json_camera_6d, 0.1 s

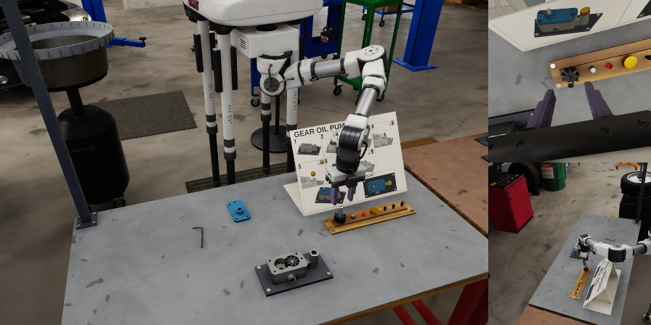R 314 116 1179, 3 83 56, 96 -19 22, 47. Base. Camera 872, -3 -83 -55
{"arm": {"position": [0.314, 0.116, 1.179], "rotation": [-0.291, -0.527, 0.798, 0.956, -0.190, 0.223], "gripper": 0.047}, "base": [0.000, 0.000, 0.000]}

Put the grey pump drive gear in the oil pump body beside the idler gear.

{"arm": {"position": [0.317, 0.138, 1.193], "rotation": [-0.291, -0.527, 0.798, 0.956, -0.190, 0.224], "gripper": 0.026}, "base": [0.000, 0.000, 0.000]}
